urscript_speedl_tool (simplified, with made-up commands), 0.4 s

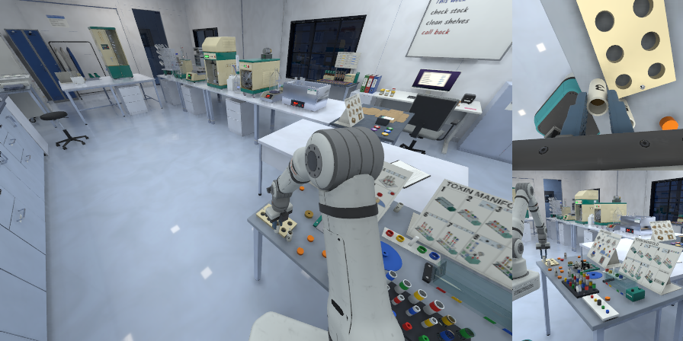R 97 665 474, 0 100 0, 87 0 50, 23. Base. Camera 746, 0 60 80, 100 0 0

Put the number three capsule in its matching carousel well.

speedl(in_tool([-0.074, 0.134, -0.148, 0.00, -0.01, 0.57]), a=5)
rq_move(215)
set_base([0.000, 0.000, 0.000])
